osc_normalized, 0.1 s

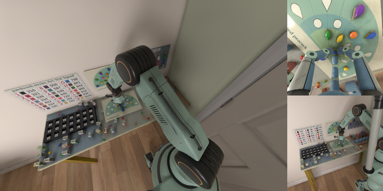R 493 179 829, 0 0 -100, 51 -86 0, 15, tips 0 -16 146, 13 7 146, -14 8 147. Base. Camera 38 180 1532, 54 -25 -81, -42 -91 0

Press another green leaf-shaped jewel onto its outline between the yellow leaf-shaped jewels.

[0.000, 0.000, 0.007, 0.000, 0.000, 0.000, 0.76, 0.000, -0.008, 0.000, 0.006, 0.006, 0.001, 0.000, 0.000, 0.000, 0.000, 0.000, 0.000]
